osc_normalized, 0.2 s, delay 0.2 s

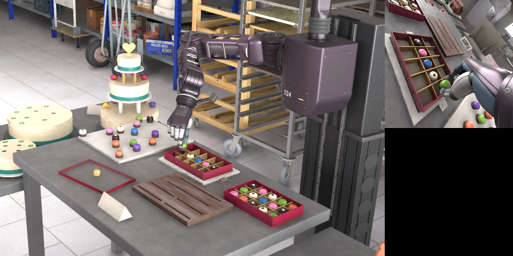R 428 -147 52, 0 0 -100, 79 61 0, 11, tips 12 22 104, 13 55 105, 5 36 60, -8 34 53, -18 33 48. Base. Camera 1372 1408 828, -49 -79 -37, -85 52 3

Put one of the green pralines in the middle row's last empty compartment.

[0.000, 0.002, -0.010, 0.000, 0.000, 0.000, 1.00, 0.000, 0.000, 0.000, 0.000, 0.000, 0.000, 0.000, 0.000, 0.000, 0.000, 0.000, 0.000, 0.000, 0.000, 0.000, 0.000, 0.000, 0.000]
